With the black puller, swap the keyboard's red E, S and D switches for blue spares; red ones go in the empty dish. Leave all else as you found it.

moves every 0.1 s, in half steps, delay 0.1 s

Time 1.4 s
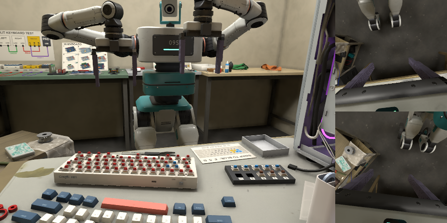C516 R452539464500600500598500521128e384482493 L532525457500600500598500521128e594468498

hold
B500500496
B500500484
B500500469
R498500500 L498500500 B500500455
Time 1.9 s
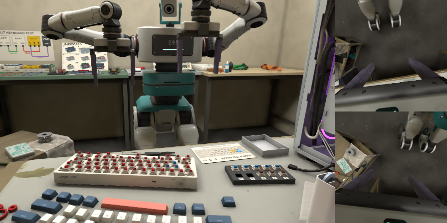C516 R449539466500600500598500517128e383482496 L529525456500600500598500517128e593468496

B500500444
R498500502 L498500500 B500500436
B500500432
B500500431
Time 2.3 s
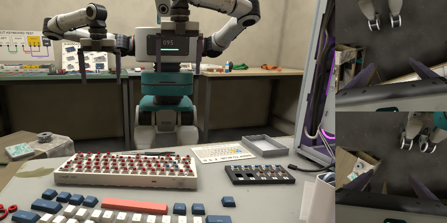C516 R433539477500600500600500499128e373483517 L509525453500600500600500499128e580468482

B500500434
B500500441
B500500450
B500500462
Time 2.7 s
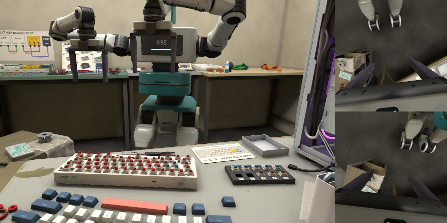C516 R417539492500600500598500480128e367483544 L487525453500600500598500480128e562468468

B500500477
R501500497 L502500499 B501500492
B508500500
B520500501
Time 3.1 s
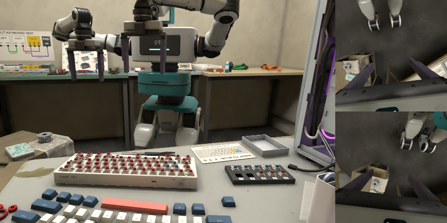C516 R413538497500600500597500474128e366483555 L481525454500600500597500474128e554468464

B534500500
B545500500
B553500500
B558500500
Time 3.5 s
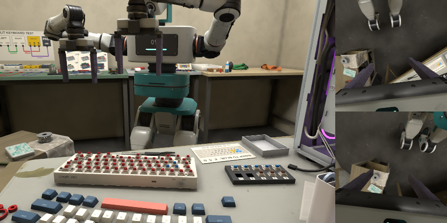C516 R409539481500600500597500474128e362483541 L477525438500600500597500474128e551468451

B560500500
B558500500
B554500500
B547500500
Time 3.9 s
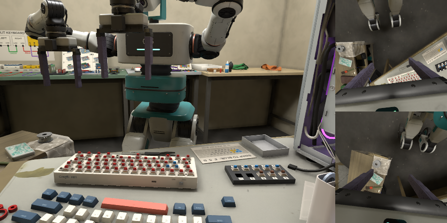C516 R403539458500600500597500474128e355482515 L471525415500600500597500474128e545468425

B536500500
B524500500
B511500500
L501498502 B502500506
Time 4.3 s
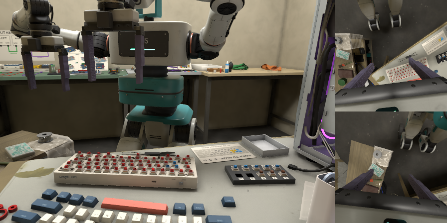C516 R398539441500600500597500474128e351482499 L466525398500600501597500474128e540468409

B499500521
R502500499 B500500539
R502500496 L503502498 B500500552
B500500558
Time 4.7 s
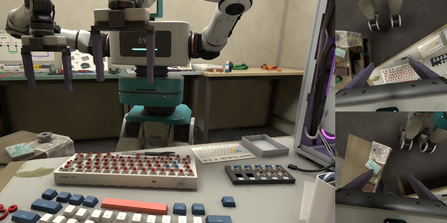C516 R404539434500600500598500482128e352482490 L476525397500600500598500483128e546468412

B501500557
B501500549
B500500535
B500500517
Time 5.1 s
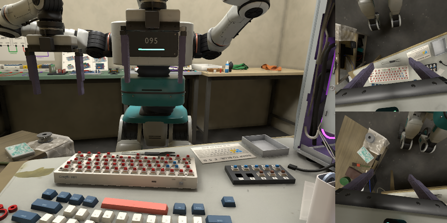C516 R418539421500600500600500499128e357482466 L494525397500600500600500499128e562468423

L498498501
R498502501 L498500499
hold
L500500500
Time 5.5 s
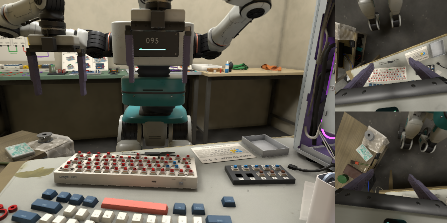C516 R419539420500600500600500500128e358482463 L495525397500600500600500500128e564468425

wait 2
E504500
E524502
E555505
E585507
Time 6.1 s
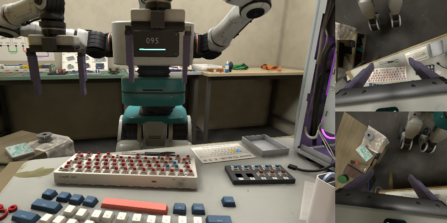C516 R419539420500600500600500500128e358482463 L495525397500600500600500500128e564468425

E603509
E600509
E578507
hold
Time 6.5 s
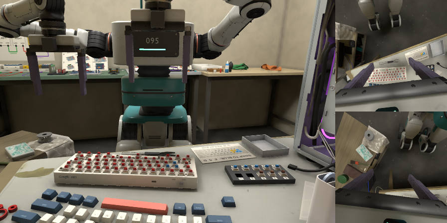C516 R419539420500600500600500500128e358482463 L495525397500600500600500500128e564468425

hold
hold
hold
hold
hold
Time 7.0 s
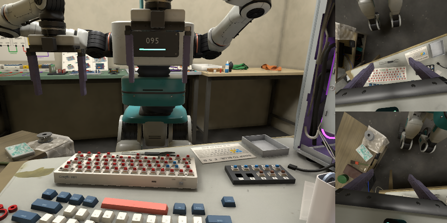C516 R419539420500600500600500500128e358482463 L495525397500600500600500500128e564468425

hold
R508500496501512498460 L501500496499488502460
R515500492501528496460 L503500490501472503460
R528502486502552492460 L505502483501450504460
R538502478504572489500 L505502477502430507500
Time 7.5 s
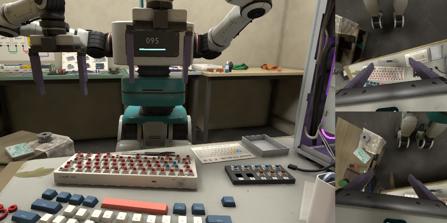C516 R421539419502600501599498484128e358482462 L496525395499600501599501516128e565468425

R544502474506582487500e515488478 L508500473501418509500
R546502473508588488460e517482478 L509502471503414509460
R549502471510588488460 L509504471506412508460
R549504471511588487460 L509504471506412508460e510492507
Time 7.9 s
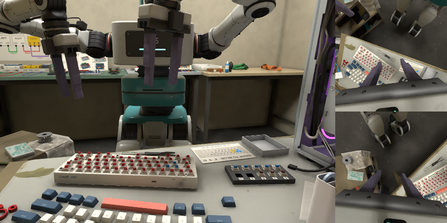C516 R431539413511599502569493428063e362479457 L498526389492600500569505572058e567468426

R546506473514588488478 L509504471508414509480e510492507
R546506475516588488500 L509504471510414509500e511496506
R548508473519588487500 L509506471510412509500
R548508473521588488500 L507506471512412510500
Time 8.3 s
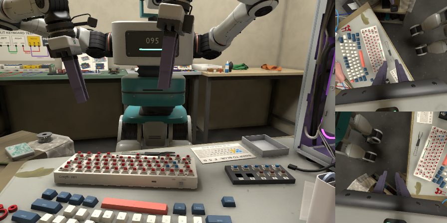C516 R442541407522598502507501400030e366477451 L500527383486599499508502600028e569466427

R546510473523586488500e519492481 L509508471513412511500
R546510473525586487500e518490483 L509510471513414511500
R546508473527586487500e519494481 L509508471516414509500
R546510473529584488500e521494479 L509510471518414510500
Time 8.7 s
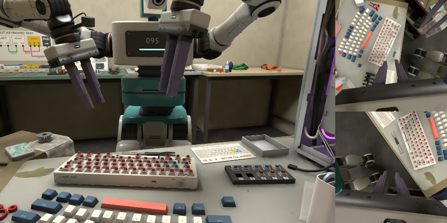C516 R452543401532595503445521419030e371475446 L502528376479598498444490582028e571467428

R546514473531584489500 L507512471520414510500
R546512473533582487500 L509512471520414510500
R548514473535582488500 L509512471520416510500
R546516473539582489500 L509512471522416511500
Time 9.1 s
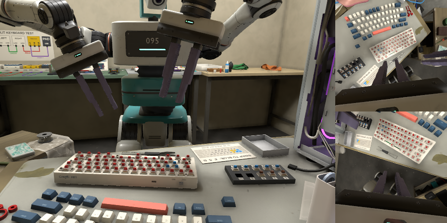C516 R463546395542591502412541476030e376475441 L504531370473596497407475528028e572468428

R546516473542580488500e530494478 L509514471526416512500e497500497
R546516473542578488500 L507514471526416512500
R546516473543578490500 L509514471526416510500
R546518473547576490500 L511516472530418511500
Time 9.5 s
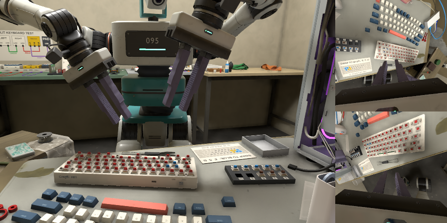C516 R473549389551586503422545544030e383474435 L505534363467594496414468461028e571468427

R546520473548574488500 L509516471530418511500
R546520473550574488500 L507518471532418512500
R543520476549570490500 L506516473532422512500
R541518475547562492500 L508516473529430509500
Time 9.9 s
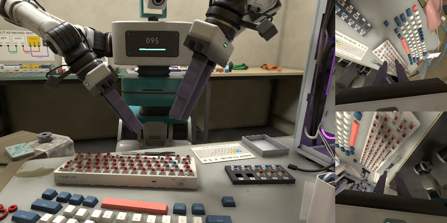C516 R484554383560580503465522591030e390476430 L507538357460592496459478412028e570471426

R531514482536546492500 L506512481521448507500
R518508489521530494500 L504508489513468504500
R508504494509514497500 L501502496505484504500
hold
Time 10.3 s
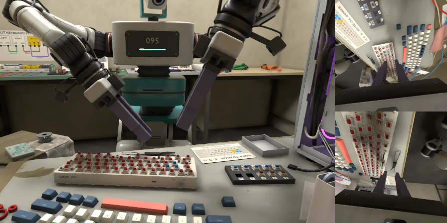C516 R490556379564577502496500600030e396478426 L508540353458590495492491401028e569473424

R500500500500500500500 L503500499500500500500
hold
hold
R503510505
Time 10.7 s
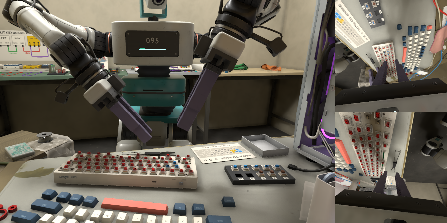C516 R490557379564576502497500600030e396478426 L509540353457590495493491401028e569473425

R506520508
R507532511499500502500
R507538513
R504538508
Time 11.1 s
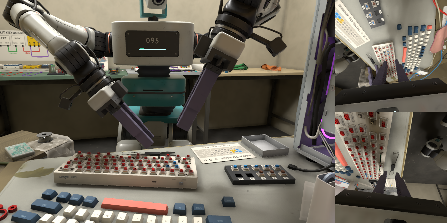C516 R491562381564577502497500600030e396479425 L509540353457590495493491401028e569473425

R501532503
R500522500
R500514500
hold
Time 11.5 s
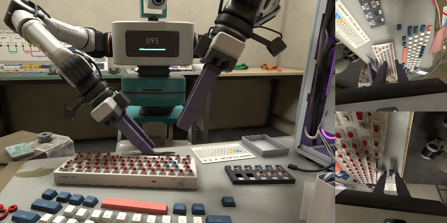C516 R491568382564577502497500600030e397483424 L509540353457590495493491401028e569473425

hold
R500500500498500499470
hold
hold
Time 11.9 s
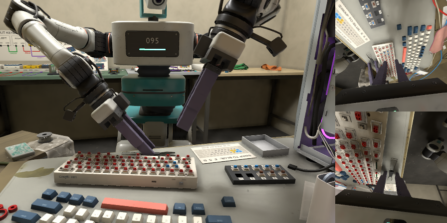C516 R492569382564577502497501600030e397483424 L509540353457590495493491401028e569473425

hold
hold
hold
hold
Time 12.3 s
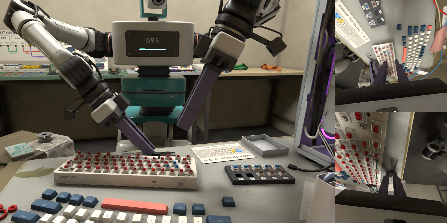C516 R491569382564577502497501600014e397483424 L509540353457590495493491401028e569473425

hold
R500490500
R499476497 L498502499
R499460496496496499500 L497506501
R500450492490488499500 L497508501
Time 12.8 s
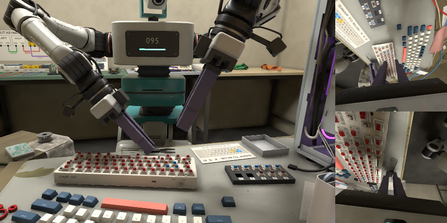C516 R491565381564577501496501600014e397482425 L508540353457590495493491401028e569473424

R500452475475472499500 L496512501
R498462460459456498500 L495514503
R501470450449444495500 L492518504
R502472446441436494500 L493518502
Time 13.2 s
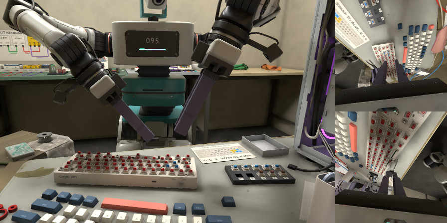C516 R491555375565576500471525592014e396481425 L507543354457590495493491401028e569474424

R504474447437434495500 L493520502
R507472450434436496500 L492520504502498501500
R510470455434436496500 L492520504
R512470462434436496500 L493520502
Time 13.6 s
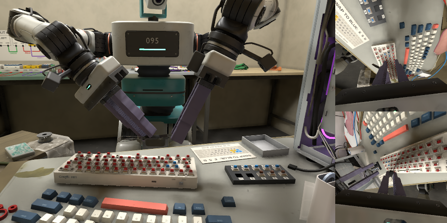C516 R492549363568573498435561546014e398489422 L506548354457590495494492401028e569476424

R512474468434438496500 L493520502
R513476473434438498500 L493520502
R513478479431438499500e512506495 L493518502
R511482485431438499500 L493518502e490498497
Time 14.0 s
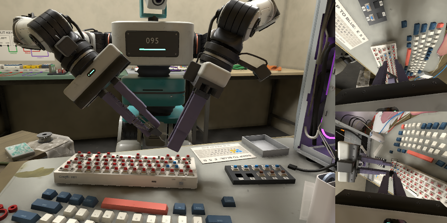C516 R495543357571570496431568477014e403493420 L504552355457590495494492401028e569477423

R509486492431440499500 L495516503e493500496
R505494497433440500500 L496512501
R502500501431442499500 L497512501
R499504502430442501500 L498510499
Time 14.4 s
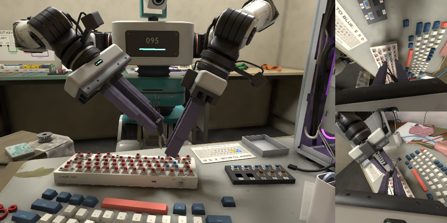C516 R497541355574567493456540419014e403496420 L503555355457590495494492401028e568478422

R499508504437448501500 L500508500
R498514506447456502500 L501508498
R496518505464470501500
R497518501483484501500 L498504499
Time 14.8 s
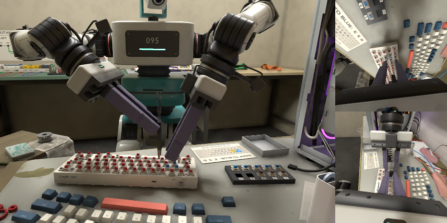C516 R496543356576565491490498401014e399502421 L503558355457590495494492401028e568479422

R500512500494494500500
R502508501
R500504500 L502500501
hold
